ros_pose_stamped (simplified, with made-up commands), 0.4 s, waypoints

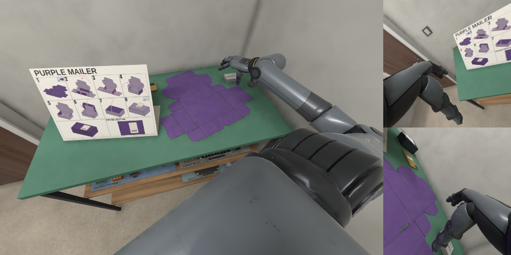R 515 -563 125, 43 -17 -88, 89 25 39, 96, tips 17 -13 122, 29 106 123, 6 107 125, -18 107 121. L 451 335 319, 0 0 -100, -100 0 0, 96, tips 17 13 122, 29 -106 123, 6 -107 125, -18 -107 121. Base. Head -35 55. Camera 109 -42 558, 47 -33 -82, -57 -82 0
right_pose: {position: {x: 0.5153, y: -0.5631, z: 0.1250}, orientation: {x: 0.608, y: 0.757, z: 0.070, w: 0.229}}
right_gripper: {position: 0.0960}
right_thumb: {thumb_x: 0.0169, thumb_y: -0.0128, thumb_z: 0.1219}
right_index: {index_x: 0.0291, index_y: 0.1060, index_z: 0.1235}
right_middle: {middle_x: 0.0056, middle_y: 0.1070, middle_z: 0.1246}
right_ring: {ring_x: -0.0180, ring_y: 0.1069, ring_z: 0.1211}
left_pose: {position: {x: 0.4508, y: 0.3346, z: 0.3187}, orientation: {x: 0.707, y: -0.707, z: 0.000, w: 0.001}}
left_gripper: {position: 0.0960}
left_thumb: {thumb_x: 0.0169, thumb_y: 0.0127, thumb_z: 0.1219}
left_index: {index_x: 0.0291, index_y: -0.1060, index_z: 0.1235}
left_middle: {middle_x: 0.0056, middle_y: -0.1069, middle_z: 0.1246}
left_ring: {ring_x: -0.0180, ring_y: -0.1070, ring_z: 0.1210}
base: {forward: 0.0000, left: 0.0000, turn_left: 0.000}
head: {pan: -0.609, tilt: 0.961}

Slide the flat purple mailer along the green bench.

right_pose: {position: {x: 0.4240, y: -0.5807, z: 0.1098}, orientation: {x: 0.682, y: 0.730, z: 0.038, w: 0.026}}
right_thumb: {thumb_x: 0.0168, thumb_y: -0.0127, thumb_z: 0.1219}
right_index: {index_x: 0.0291, index_y: 0.1059, index_z: 0.1235}
right_ring: {ring_x: -0.0180, ring_y: 0.1068, ring_z: 0.1211}
left_pose: {position: {x: 0.4509, y: 0.3349, z: 0.3188}, orientation: {x: 0.707, y: -0.707, z: 0.000, w: 0.000}}
